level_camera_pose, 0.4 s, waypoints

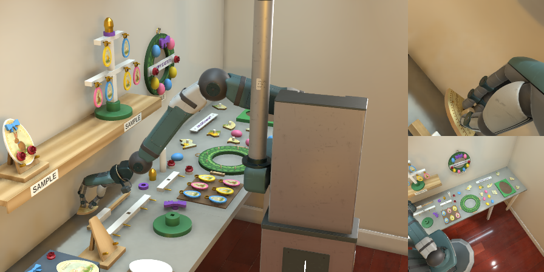R -376 968 1732, -34 94 4, -93 -35 11, 4, tips 15 37 125, 24 56 126, 6 55 126. Base. Camera 1046, 0 39 92, 100 -1 0
R406742683466594504407465511004t500500500i500500500m500500500 B500500500

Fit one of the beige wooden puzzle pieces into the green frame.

R440734694450586512416449519000t500506498i499497499m500497499
